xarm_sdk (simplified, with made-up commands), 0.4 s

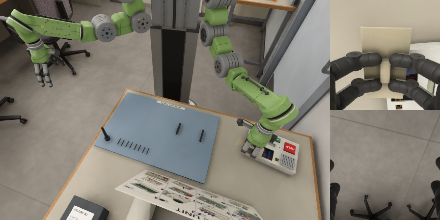R 336 -521 947, 0 0 -100, 99 11 0, 126, tips 18 -74 147, 18 74 147, -18 74 147, -18 -74 147. L 519 406 865, 0 -1 -100, -92 40 0, 7, tips 18 12 130, 18 -11 130, -18 -11 130, -18 12 130. Base. Camera 922 140 1579, -59 -12 -80, -19 98 0
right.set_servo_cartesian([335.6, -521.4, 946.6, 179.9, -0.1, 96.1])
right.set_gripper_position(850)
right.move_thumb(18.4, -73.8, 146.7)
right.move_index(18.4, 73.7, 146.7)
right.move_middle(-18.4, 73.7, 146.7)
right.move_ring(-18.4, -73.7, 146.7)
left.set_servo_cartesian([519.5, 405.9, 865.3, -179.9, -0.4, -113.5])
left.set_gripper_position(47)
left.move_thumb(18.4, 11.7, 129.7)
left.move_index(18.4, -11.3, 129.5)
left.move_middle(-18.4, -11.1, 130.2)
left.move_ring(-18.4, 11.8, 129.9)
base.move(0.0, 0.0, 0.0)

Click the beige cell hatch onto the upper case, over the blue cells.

right.set_servo_cartesian([335.5, -521.0, 946.9, 179.9, 0.0, 96.1])
right.move_middle(-18.4, 73.6, 146.7)
left.set_servo_cartesian([507.1, 464.7, 851.4, -180.0, 0.0, -108.2])
left.set_gripper_position(0)
left.move_thumb(18.4, 8.4, 128.1)
left.move_index(18.4, -5.4, 126.5)
left.move_middle(-18.4, -2.7, 125.9)
left.move_ring(-18.4, 4.2, 125.8)
base.move(0.0, -0.1, 0.0)
